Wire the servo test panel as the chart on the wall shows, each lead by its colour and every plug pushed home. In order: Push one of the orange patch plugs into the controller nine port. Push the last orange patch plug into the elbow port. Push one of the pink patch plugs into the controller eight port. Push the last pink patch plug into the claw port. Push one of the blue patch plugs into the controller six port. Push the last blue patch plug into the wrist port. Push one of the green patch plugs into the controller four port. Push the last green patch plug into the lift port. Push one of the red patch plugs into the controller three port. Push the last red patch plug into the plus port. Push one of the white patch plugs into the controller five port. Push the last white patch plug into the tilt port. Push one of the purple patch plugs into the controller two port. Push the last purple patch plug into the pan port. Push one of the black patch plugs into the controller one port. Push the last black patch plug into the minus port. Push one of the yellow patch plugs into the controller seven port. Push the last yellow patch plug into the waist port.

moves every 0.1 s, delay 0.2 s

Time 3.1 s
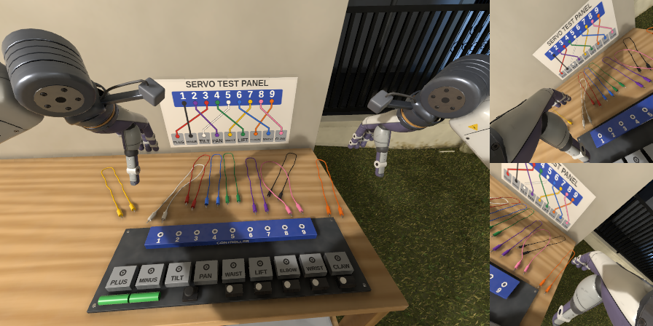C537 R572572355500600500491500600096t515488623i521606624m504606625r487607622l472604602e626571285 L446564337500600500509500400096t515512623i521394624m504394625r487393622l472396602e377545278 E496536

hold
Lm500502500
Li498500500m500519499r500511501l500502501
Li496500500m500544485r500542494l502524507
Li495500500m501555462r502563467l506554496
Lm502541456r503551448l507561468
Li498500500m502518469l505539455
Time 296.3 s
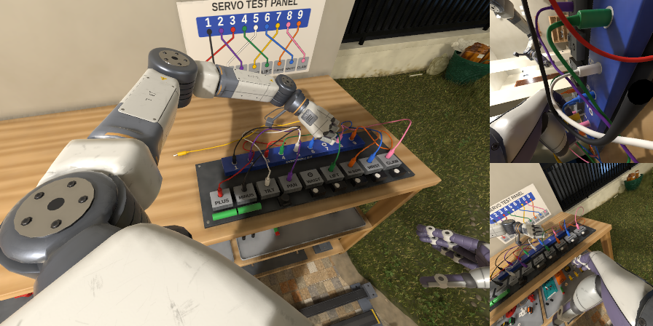C551 R587605281423553535549515586096t515488623i521606624m504606625r487607622l472604602e616585160 L569615375581555521475501597001t518465606i518443608m507455562r490457556l478458551e459556354 E540550

L500500500
hold
hold
L500503500
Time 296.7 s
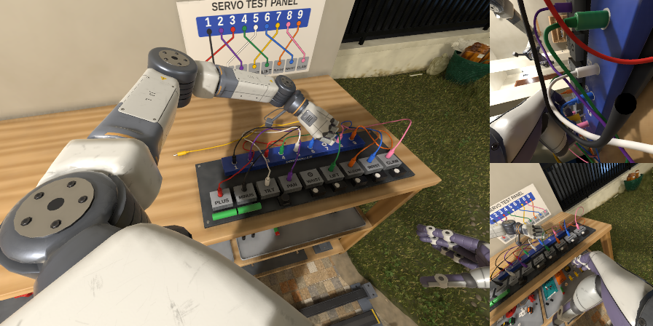C551 R587605281423553535549515586096t515488623i521606624m504606625r487607622l472604602e616585160 L568614375581554521475501597002t518466606i518443608m507455562r490457556l478458551e459556354 E540550

L500505500
L500506500
L500505500
L499505499
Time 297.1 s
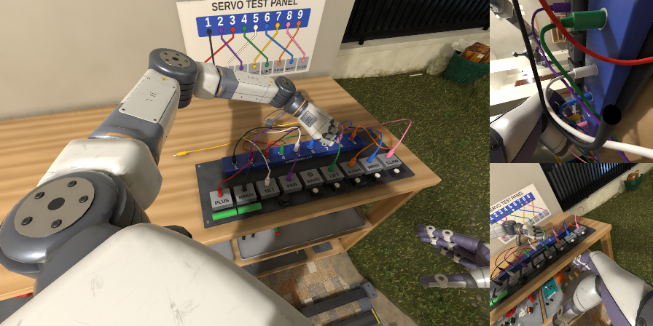C551 R587605281423553535549515586096t515488623i521606624m504606625r487607622l472604602e616585160 L569616375581554521475501597002t518465606i518443608m507455562r490457556l478458551e459557354 E540550

L499504499
L498503499
L497502500
L497502500t501493497i502508496m500500501
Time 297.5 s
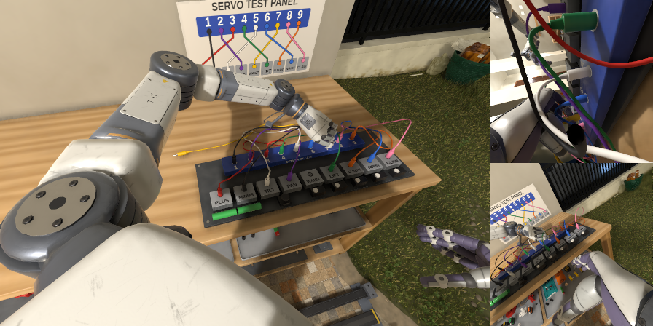C551 R587605281423553535549515586096t515488623i521606624m504606625r487607622l472604602e616585160 L568617374581554521475501597002t518465606i518443608m507455562r490457556l478458551e459558354 E540550

L498502500t501491496i502509495
Lt501490495i502511494
Lt501488494i502512493
Lt502487493i503513492
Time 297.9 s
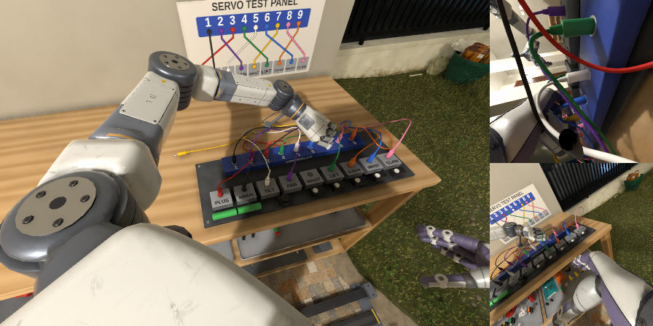C551 R587605281423553535549515586096t515488623i521606624m504606625r487607622l472604602e616585160 L567618374581554521475501597001t517465606i519443608m507455563r490457556l478458551e458558354 E540550

Lt502486492i503514491
L500502500t502484491i503516490
L499504501t503482490i504518489
L499506502t503482489i504518488
